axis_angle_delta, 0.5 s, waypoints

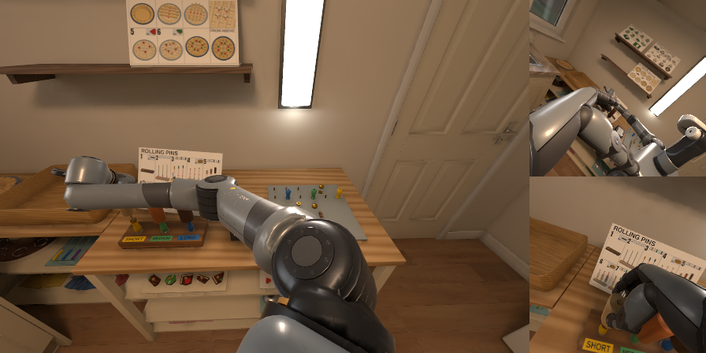R 792 -298 221, 30 12 -95, 34 -94 -1, 34, tips 16 21 123, 26 69 125, 6 72 124, -14 43 56. L 169 294 632, -27 -93 -24, -96 28 -1, 96, tips 17 13 122, 29 -106 123, 6 -107 125, -18 -107 121. Base. Head -62 34. Camera 92 -78 663, 39 -73 -56, -88 -47 0

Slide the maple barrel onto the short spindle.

right position: 0.0 0.0 -3.7; rotation: -0.36 -0.70 0.62 0.1; gripper: 1.8; thumb: 0.1 1.6 -0.3; index: 0.0 -0.7 -0.1; middle: 0.0 -0.8 -0.3; ring: 0.0 0.0 0.0
left position: 0.0 0.0 0.0; thumb: 0.0 0.0 0.0
base: 0.0 0.0 0.0
head: 0.1 0.0
